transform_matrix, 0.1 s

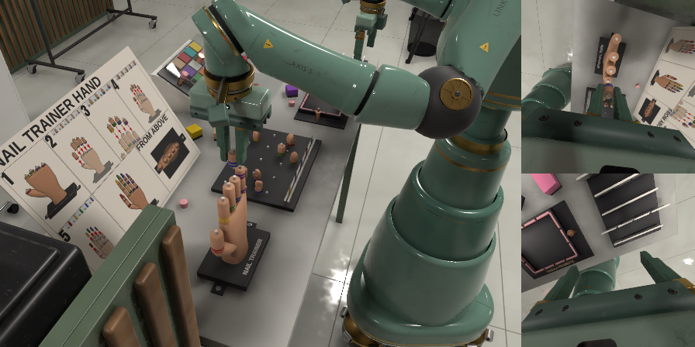R 366 -189 107, 0 0 -100, 0 -100 0, 110. L 347 562 249, 0 -1 -100, 99 16 0, 17. Base. Camera 46 1017 693, 36 -65 -67, -87 -49 1
right matrix: 1.000 0.000 0.000 0.366 0.000 -1.000 0.000 -0.189 0.000 0.000 -1.000 0.107; gripper: 0.110
left matrix: -0.164 0.987 -0.003 0.347 0.986 0.163 -0.012 0.562 -0.011 -0.005 -1.000 0.249; gripper: 0.017
base: 0.000 0.000 0.000

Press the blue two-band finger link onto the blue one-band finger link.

left matrix: -0.164 0.986 -0.006 0.348 0.986 0.164 -0.004 0.562 -0.003 -0.007 -1.000 0.231; gripper: 0.000
